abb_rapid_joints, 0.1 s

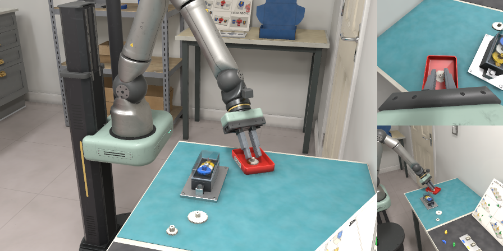R joints 5 15 -12 130 -92 22 -56, 483 -228 832, 39 -56 -73, -82 -57 0, 19. Torso joints 363. Camera 551 -1194 1340, -23 89 -41, 97 25 0
MoveAbsJ [5.0,15.3,-12.4,130.4,-91.6,22.2,-56.4], vmax, fine, tool0;
g_MoveTo 19.2;
Set_torso [362.9];

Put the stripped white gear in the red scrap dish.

MoveAbsJ [5.5,10.7,-11.6,129.5,-80.1,23.4,-69.6], vmax, fine, tool0;
g_MoveTo 35.2;
